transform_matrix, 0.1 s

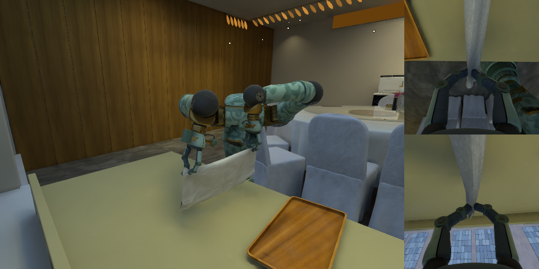R 601 -215 942, 22 -24 -95, 74 67 0, 0, tips 0 -4 94, 0 7 95. L 426 -25 943, 0 0 -100, -74 -67 0, 0, tips 0 4 94, 0 -6 95. Camera 1083 -163 1152, -97 -4 -24, -3 100 -1
right matrix: -0.638 0.739 0.217 0.601 0.699 0.674 -0.240 -0.215 -0.323 -0.002 -0.946 0.942; gripper: 0.000; thumb: 0.000 -0.004 0.094; index: 0.000 0.007 0.095
left matrix: 0.671 -0.742 -0.003 0.426 -0.742 -0.671 0.002 -0.025 -0.003 0.001 -1.000 0.943; gripper: 0.000; thumb: 0.000 0.004 0.094; index: 0.000 -0.006 0.095

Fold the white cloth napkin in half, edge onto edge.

right matrix: -0.638 0.739 0.217 0.601 0.698 0.674 -0.241 -0.215 -0.324 -0.003 -0.946 0.942; thumb: 0.000 0.027 0.062; index: 0.000 -0.030 0.043
left matrix: 0.671 -0.741 -0.003 0.426 -0.741 -0.671 0.002 -0.026 -0.004 0.001 -1.000 0.943; thumb: 0.000 -0.026 0.062; index: 0.000 0.030 0.046
